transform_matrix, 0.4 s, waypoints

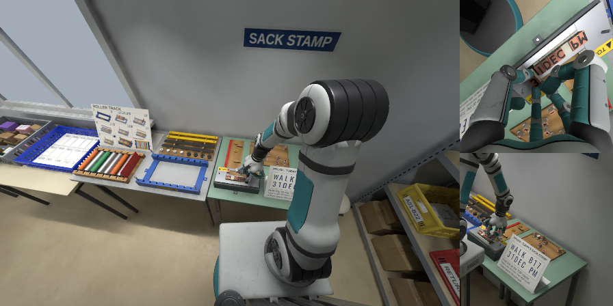R 439 68 123, -6 18 -98, 97 -20 -10, 16, tips 0 -23 147, 26 -9 109, 7 10 147, -8 10 147, -26 -8 108. Base. Camera 17 184 851, 62 -2 -78, -3 -100 0
matrix: 0.215 0.975 -0.058 0.439 0.962 -0.201 0.184 0.068 0.168 -0.095 -0.981 0.123; gripper: 0.016; thumb: 0.000 -0.023 0.147; index: 0.026 -0.009 0.109; middle: 0.007 0.010 0.147; ring: -0.008 0.010 0.147; little: -0.026 -0.008 0.108
base: 0.000 0.000 0.000

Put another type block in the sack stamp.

matrix: 0.218 0.973 -0.079 0.440 0.962 -0.201 0.185 0.070 0.164 -0.116 -0.980 0.102; gripper: 0.001; thumb: 0.000 -0.014 0.143; middle: 0.003 0.003 0.143; ring: -0.004 0.004 0.143
